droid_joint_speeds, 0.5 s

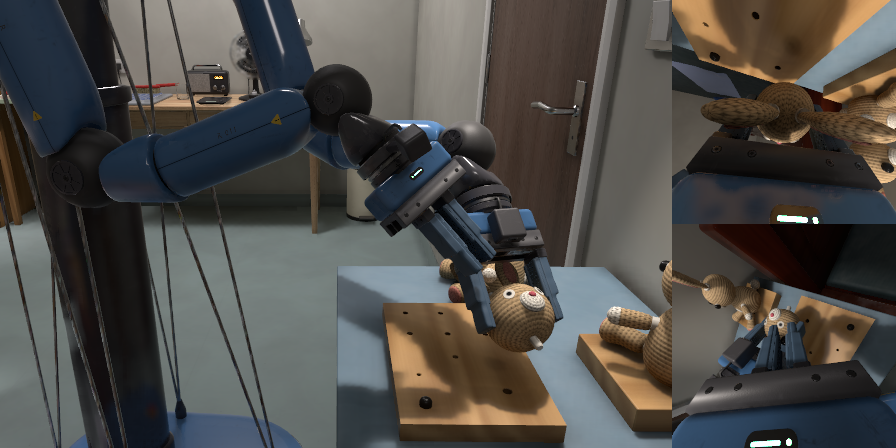R joints -24 11 102 -10 -68 -127, 614 -17 954, 70 13 -70, -29 -84 -45, 12. L joints -11 18 78 26 -58 -37, 658 19 880, 53 -48 -69, 67 74 -1, 72. Torso joints 705. Base. Camera 794 -542 1188, -53 78 -34, 83 56 0

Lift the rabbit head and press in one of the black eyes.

[0.01, 0.02, -0.07, 0.02, 0.09, 0.11, 1.00, 0.00, 0.00, 0.00, 0.00, 0.00, 0.00, 0.34, 0.000, 0.000, 0.000, 0.000]
